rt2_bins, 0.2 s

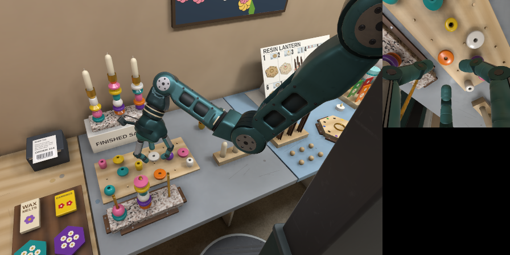R 250 382 122, 0 0 -100, 68 -73 0, 46, tips 0 -32 152, 27 16 152, -27 16 152. Base. Camera -283 315 730, 73 -7 -68, -7 -100 3

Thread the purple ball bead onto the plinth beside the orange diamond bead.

0 153 112 109 126 127 126 175 128 128 128 128 128 128 128 128 128 128 128 128
